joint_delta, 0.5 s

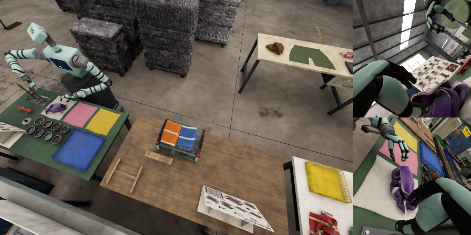R joints 42 86 -40 138 102 -57 13, 348 -195 982, 0 0 -100, 45 89 0, 40, tips 13 13 104, 17 66 105, 3 66 105. L joints -7 31 -36 123 7 -1 11, 357 50 885, 61 -55 -57, -42 38 -82, 40, tips 12 -13 104, 17 -66 105, 4 -66 105. Torso joints 266. Base. Camera 962 1454 2125, -52 -13 -85, -28 96 2

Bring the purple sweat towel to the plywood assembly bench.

R500500500500500500500501t500500500i500500500m500500500 L495482500468478553478501t500500500i500500500m500500500
